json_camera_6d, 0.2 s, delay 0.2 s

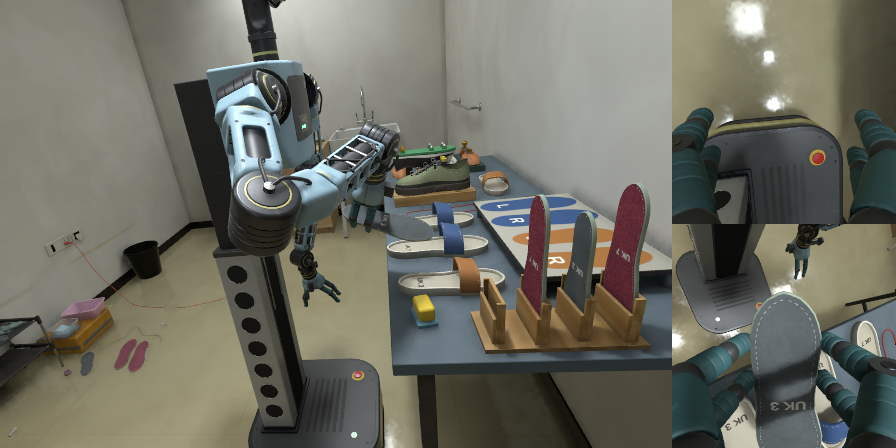R 71 -21 871, -5 61 79, 34 -73 59, 51, tips 19 -32 131, 19 35 131, -19 34 131, -19 -33 131. L -55 295 1424, 31 77 55, 94 -19 -27, 112, tips 19 66 131, 19 -66 131, -19 -66 131, -19 66 131. Base. Camera 1281, -14 -92 -37
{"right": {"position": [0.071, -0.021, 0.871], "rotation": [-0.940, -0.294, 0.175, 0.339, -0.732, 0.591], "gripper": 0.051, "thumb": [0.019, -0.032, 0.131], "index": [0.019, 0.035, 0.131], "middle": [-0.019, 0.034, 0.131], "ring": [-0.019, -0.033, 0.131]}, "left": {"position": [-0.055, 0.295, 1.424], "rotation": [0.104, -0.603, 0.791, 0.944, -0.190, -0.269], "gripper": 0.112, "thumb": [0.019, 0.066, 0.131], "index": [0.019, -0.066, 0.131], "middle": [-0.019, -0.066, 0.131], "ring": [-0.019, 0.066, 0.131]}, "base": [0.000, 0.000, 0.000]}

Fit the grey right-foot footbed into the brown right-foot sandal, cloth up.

{"right": {"position": [0.064, 0.045, 0.820], "rotation": [-0.987, -0.094, 0.133, 0.159, -0.383, 0.910], "gripper": 0.036, "thumb": [0.019, -0.016, 0.127], "index": [0.019, 0.009, 0.125], "middle": [-0.019, 0.009, 0.124], "ring": [-0.019, -0.008, 0.125]}, "left": {"position": [-0.056, 0.295, 1.424], "rotation": [0.104, -0.602, 0.791, 0.944, -0.190, -0.269], "gripper": 0.112, "thumb": [0.019, 0.066, 0.131], "index": [0.019, -0.066, 0.131], "middle": [-0.019, -0.066, 0.131], "ring": [-0.019, 0.066, 0.131]}, "base": [0.000, 0.000, 0.000]}
